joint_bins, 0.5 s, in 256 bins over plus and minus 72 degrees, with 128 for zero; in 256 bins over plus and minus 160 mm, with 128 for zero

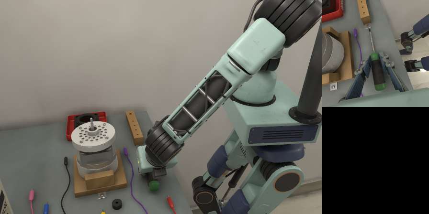R joints -77 56 -40 114 4 40 121, 372 137 24, 11 -58 -80, -98 -19 0, 31. Torso joints 387. Base. Camera 385 810 642, -6 -86 -51, -100 7 0

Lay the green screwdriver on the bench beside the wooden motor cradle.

127 127 127 128 128 130 128 71 128 128 128 128
